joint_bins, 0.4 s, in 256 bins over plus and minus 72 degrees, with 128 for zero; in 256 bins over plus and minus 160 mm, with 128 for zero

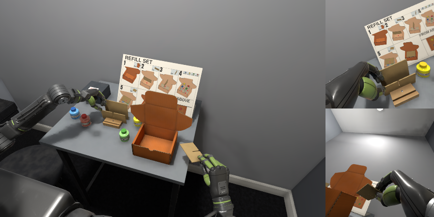R joints -7 18 40 97 132 -61 -78, 426 -384 903, 80 57 -18, 25 -5 97, 0, tips 15 40 124, 23 52 125, 7 53 125, -10 42 56, -22 42 51. L joints 49 33 -38 103 35 -73 50, 590 131 895, 20 -30 -93, -98 -3 -20, 15, tips 15 -32 125, 24 -62 126, 6 -62 125, -10 -40 66, -21 -39 59. Torso joints 330. Base. Camera -14 -337 1506, 73 19 -65, 28 -96 3

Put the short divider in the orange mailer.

118 144 122 145 120 151 167 1 128 128 128 128 128 128 128 128 128 128 128 128 128 128 128 133 127 129 129 131 122 128 40 128 128 128 128 128 128 128 128 128 128 128 128 128 128 128 128 128 128 128
